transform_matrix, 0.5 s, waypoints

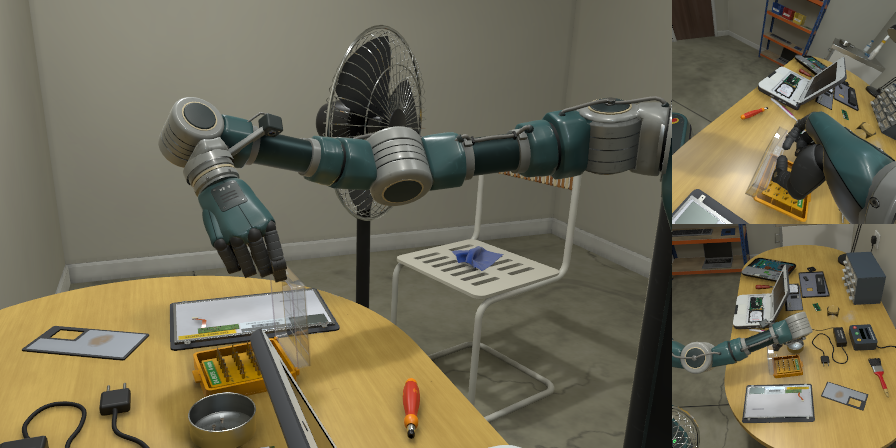R 516 -502 126, -21 24 -95, 63 77 5, 4, tips 18 33 106, 18 59 108, 7 45 63, -10 43 56, -22 42 51. Camera 1108 -102 413, -85 -45 -29, -47 88 0
matrix: -0.745 0.634 -0.207 0.516 0.590 0.772 0.238 -0.502 0.311 0.055 -0.949 0.126; gripper: 0.004; thumb: 0.018 0.033 0.106; index: 0.018 0.059 0.108; middle: 0.007 0.045 0.063; ring: -0.010 0.043 0.056; little: -0.022 0.042 0.051

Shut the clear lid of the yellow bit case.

matrix: -0.767 0.634 -0.099 0.536 0.620 0.772 0.140 -0.519 0.165 0.046 -0.985 0.117; gripper: 0.000; thumb: 0.018 0.035 0.105; index: 0.019 0.054 0.106; middle: 0.007 0.045 0.064; ring: -0.010 0.043 0.057; little: -0.021 0.042 0.052
